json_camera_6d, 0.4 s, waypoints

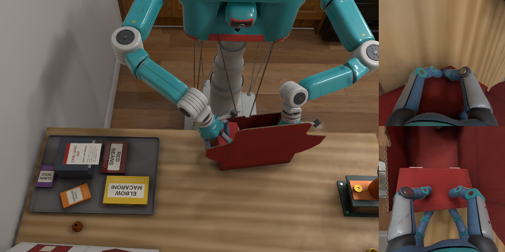R 106 52 1136, 45 55 70, -57 79 -25, 49, tips 0 -33 122, 27 0 121, 0 30 121, -33 0 122. L 338 86 1181, 5 87 49, 69 32 -65, 15, tips 0 10 120, 9 0 119, 0 -18 118, -13 0 121. Base. Camera 1899, 0 -51 -86
{"right": {"position": [0.106, 0.052, 1.136], "rotation": [0.688, 0.285, -0.667, -0.566, 0.786, -0.248], "gripper": 0.049, "thumb": [0.000, -0.033, 0.122], "index": [0.027, 0.000, 0.121], "middle": [0.000, 0.030, 0.121], "ring": [-0.033, 0.000, 0.122]}, "left": {"position": [0.338, 0.086, 1.181], "rotation": [0.722, -0.368, 0.586, 0.690, 0.321, -0.648], "gripper": 0.015, "thumb": [0.000, 0.010, 0.120], "index": [0.009, 0.000, 0.119], "middle": [0.000, -0.018, 0.118], "ring": [-0.013, 0.000, 0.121]}, "base": [0.000, 0.000, 0.000]}

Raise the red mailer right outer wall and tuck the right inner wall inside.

{"right": {"position": [0.112, 0.053, 1.137], "rotation": [0.689, 0.280, -0.668, -0.560, 0.791, -0.246], "gripper": 0.072, "thumb": [0.000, -0.041, 0.123], "index": [0.039, 0.000, 0.123], "middle": [0.000, 0.039, 0.123], "ring": [-0.040, 0.000, 0.123]}, "left": {"position": [0.339, 0.092, 1.197], "rotation": [0.732, -0.368, 0.574, 0.680, 0.326, -0.657], "gripper": 0.000, "thumb": [0.000, -0.006, 0.109], "index": [-0.014, 0.000, 0.101], "middle": [0.000, 0.000, 0.109], "ring": [0.016, 0.000, 0.099]}, "base": [0.000, 0.000, 0.000]}
